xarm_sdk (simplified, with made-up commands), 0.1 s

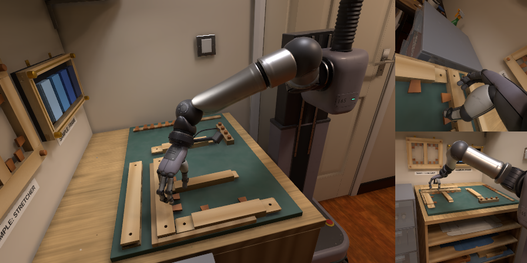R 331 -651 69, 10 -3 -99, 72 -69 10, 51, tips 13 7 105, 20 71 106, 5 71 105, -9 34 55. Base. Camera 748 -654 449, -87 14 -46, 20 98 -8
arm.set_servo_cartesian([331.2, -650.8, 68.5, 174.5, -2.7, 46.2])
arm.set_gripper_position(543)
arm.move_thumb(12.6, 7.1, 104.6)
arm.move_index(19.7, 70.9, 105.5)
arm.move_middle(5.1, 71.5, 105.4)
arm.move_ring(-8.7, 34.1, 55.1)
base.move(0.0, 0.0, 0.0)

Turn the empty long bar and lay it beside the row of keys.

arm.set_servo_cartesian([295.4, -713.6, 68.4, 177.5, -1.6, 21.6])
arm.set_gripper_position(548)
arm.move_thumb(12.7, 6.8, 104.6)
arm.move_index(19.6, 70.3, 105.5)
arm.move_middle(5.1, 71.7, 105.4)
arm.move_ring(-8.7, 34.2, 54.4)
